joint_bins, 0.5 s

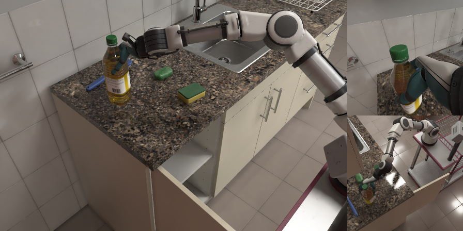R joints 5 54 55 66 88 -46 -57, 1101 182 1078, 42 51 -75, 77 -64 0, 80, tips 16 3 125, 22 98 125, 4 98 125, -13 93 122. Camera 271 755 1728, 50 -54 -68, -73 -68 0

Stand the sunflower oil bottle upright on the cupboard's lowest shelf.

127 124 134 117 140 121 111 169 128 128 128 128 129 128 128 128 128 128 128 128
